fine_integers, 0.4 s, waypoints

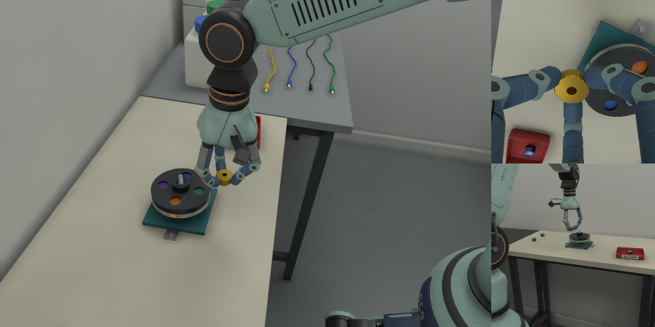R 469 -47 120, 1 0 -100, 99 -10 1, 23, tips 0 -20 146, 16 10 145, -17 10 145. Camera 392 411 547, 7 -76 -65, -98 -16 8
46929,-4740,11967,23251,21036,42,2264,0,-1996,14557,1607,964,14533,-1672,955,14547

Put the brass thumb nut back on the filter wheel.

50596,-5339,12083,19124,24772,42,802,0,-621,13886,-156,-137,13555,-81,-33,13659
